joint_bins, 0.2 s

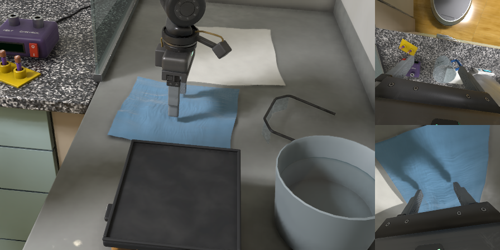R joints -40 130 -2 84 -42 34 24, 458 -642 33, 0 0 -100, -100 1 0, 76. L joints 149 -16 -124 81 -41 63 -162, 449 -85 272, 0 0 -100, 0 100 0, 110. Torso joints 694. Camera -335 -761 557, 80 10 -59, 16 -99 5

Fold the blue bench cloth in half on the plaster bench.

129 123 127 134 129 121 130 176 128 128 128 128 128 128 128 255 128
